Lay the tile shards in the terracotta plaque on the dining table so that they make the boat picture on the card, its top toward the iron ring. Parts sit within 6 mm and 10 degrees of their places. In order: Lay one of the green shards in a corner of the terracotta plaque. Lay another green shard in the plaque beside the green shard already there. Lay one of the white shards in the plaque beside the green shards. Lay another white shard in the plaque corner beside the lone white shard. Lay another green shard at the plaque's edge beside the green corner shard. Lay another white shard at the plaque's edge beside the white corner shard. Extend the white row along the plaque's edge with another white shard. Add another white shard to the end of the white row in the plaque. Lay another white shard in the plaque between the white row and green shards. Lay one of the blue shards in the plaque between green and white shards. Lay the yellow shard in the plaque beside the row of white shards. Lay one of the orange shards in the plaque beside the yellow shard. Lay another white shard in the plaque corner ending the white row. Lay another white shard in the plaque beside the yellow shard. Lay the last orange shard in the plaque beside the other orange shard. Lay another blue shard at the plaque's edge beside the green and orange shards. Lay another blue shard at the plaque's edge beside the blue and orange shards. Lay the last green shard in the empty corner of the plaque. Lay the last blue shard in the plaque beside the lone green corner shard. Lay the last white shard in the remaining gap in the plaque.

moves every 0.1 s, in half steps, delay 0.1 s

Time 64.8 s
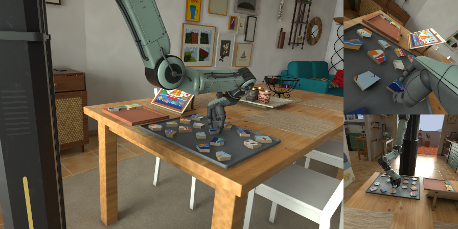C515 R555580511500600500456501590019t519530649i520582650m508553580r487549572e503516441

R482474511500506500500m500501497r500501497
R461468521500512500500
R434472531498520500500
R415478540498526500500m500500499r499501499
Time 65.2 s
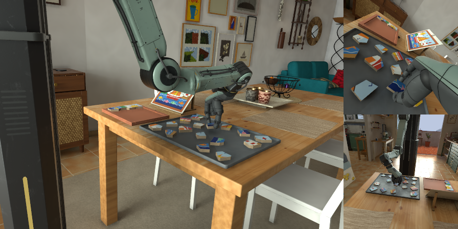C515 R549573514501600499462501593019t520530649i520582650m508554576r487550568e494519439

R400486547498532500500
R391492550498534500500
R391498550498534500500
R394498548498532500500
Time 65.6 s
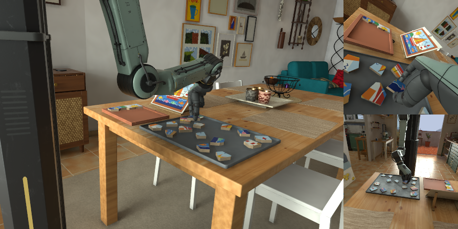C515 R525569524501600497486503599019t520530649i520582650m508554576r486551568e478523433

R398500547498532500500
R400502547498532500500
R400502545498530502500
R400502545500530502500
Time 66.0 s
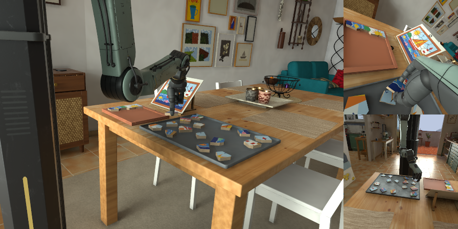C515 R502569534500600494511506599019t520530649i520582650m508554576r486551568e471524431

R400504547498532502500
R398506547498532502500
R397506549498532502500
R393508550498534502500
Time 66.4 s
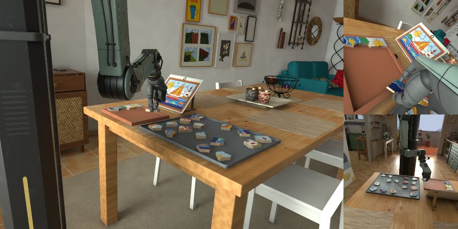C515 R482569543498600493532507595019t520530649i520582650m508554576r486551568e469524434

R387508551498534502500
R385510551498534502500
R389512553499536504500
R404512546499532504500
